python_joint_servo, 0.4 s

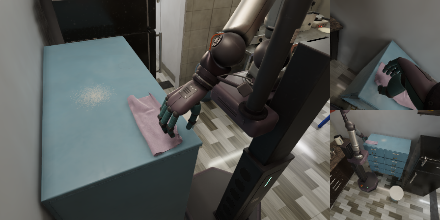R joints -83 8 26 126 -57 16 64, -48 408 1174, 3 3 -100, -7 100 3, 41, tips 15 18 124, 21 75 125, 4 75 125, -12 76 121, -27 78 109. Torso joints 856. Camera -372 610 1575, 68 -32 -66, -41 -91 2
arm.servo_j([-1.445, 0.146, 0.460, 2.191, -0.993, 0.285, 1.120])
arm.gripper.move(0.041)
arm.move_thumb(0.015, 0.018, 0.124)
arm.move_index(0.021, 0.075, 0.125)
arm.move_middle(0.004, 0.075, 0.125)
arm.move_ring(-0.012, 0.076, 0.121)
arm.move_little(-0.027, 0.078, 0.109)
torso.move(0.856)

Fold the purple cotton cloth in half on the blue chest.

arm.servo_j([-1.514, 0.219, 0.407, 2.222, -1.360, 0.288, 1.520])
arm.gripper.move(0.026)
arm.move_thumb(0.015, 0.026, 0.124)
arm.move_index(0.021, 0.066, 0.125)
arm.move_middle(0.004, 0.066, 0.125)
arm.move_ring(-0.012, 0.068, 0.121)
arm.move_little(-0.027, 0.072, 0.109)
